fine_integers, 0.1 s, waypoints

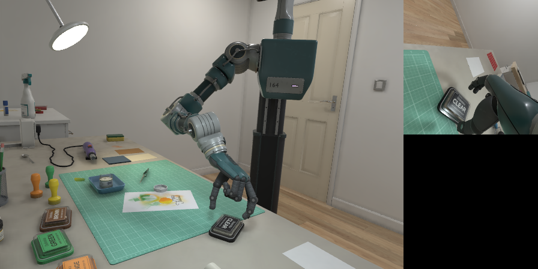R 541 -143 59, 29 -9 -95, 29 96 0, 74, tips 15 2 124, 24 91 126, 6 91 126, -10 40 66, -22 39 60. Camera 1180 -130 361, -97 -14 -18, -16 99 5
54084,-14344,5882,4221,28044,-659,7393,1488,213,12446,2392,9138,12560,645,9074,12562,-1008,4040,6588,-2165,3875,5951

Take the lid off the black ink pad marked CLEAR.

53927,-14332,2131,4458,27983,-677,7355,1501,279,12442,2387,9108,12549,642,9091,12564,-1009,4039,6600,-2142,3878,5956
